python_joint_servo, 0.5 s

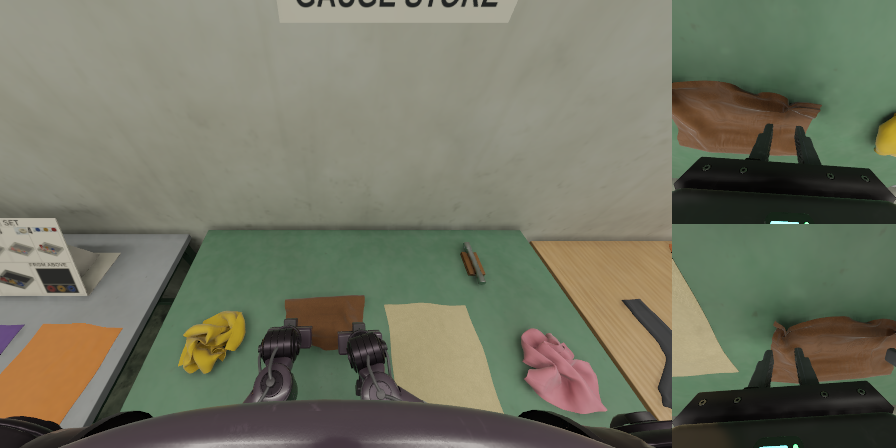R joints -10 24 -60 111 48 -66 13, 322 -59 932, 41 2 -91, -4 100 0, 30. L joints -28 12 -34 115 40 -59 -4, 333 119 932, 40 1 -91, -3 100 0, 31. Torso joints 944. Base. Head 0 49. Camera 130 0 1653, 66 0 -75, 0 -100 0
right.servo_j([-0.172, 0.421, -1.047, 1.941, 0.838, -1.148, 0.235])
right.gripper.move(0.030)
left.servo_j([-0.490, 0.217, -0.592, 2.010, 0.704, -1.023, -0.063])
left.gripper.move(0.031)
torso.move(0.944)
base.move(0.000, 0.000, 0.000)
head.move(-0.002, 0.849)

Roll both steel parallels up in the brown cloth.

right.servo_j([-0.267, 0.465, -0.854, 2.025, 0.577, -1.186, 0.191])
left.servo_j([-0.385, 0.254, -0.636, 2.001, 0.696, -1.155, -0.170])
left.gripper.move(0.036)
head.move(-0.004, 0.847)
